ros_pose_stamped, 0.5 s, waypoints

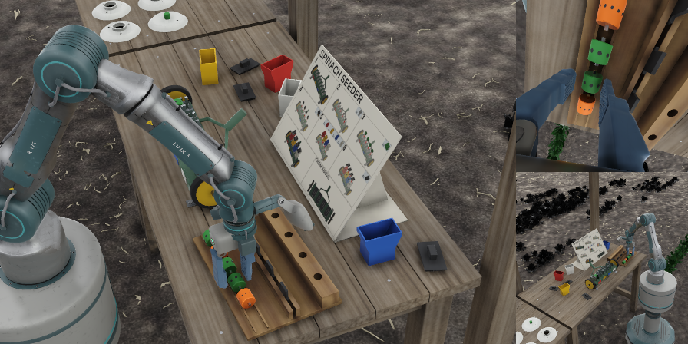R 334 -370 48, 0 0 -100, 96 -29 0, 42. Base. Camera -283 -1196 1196, 48 59 -64, 75 -66 -5
pose: {position: {x: 0.3342, y: -0.3703, z: 0.0477}, orientation: {x: 0.804, y: 0.594, z: 0.002, w: 0.000}}
gripper: {position: 0.0425}
base: {forward: 0.0000, left: 0.0000, turn_left: 0.000}

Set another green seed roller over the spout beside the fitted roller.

pose: {position: {x: 0.3321, y: -0.3696, z: 0.0294}, orientation: {x: 0.804, y: 0.594, z: 0.002, w: 0.001}}
base: {forward: 0.0001, left: 0.0002, turn_left: 0.000}
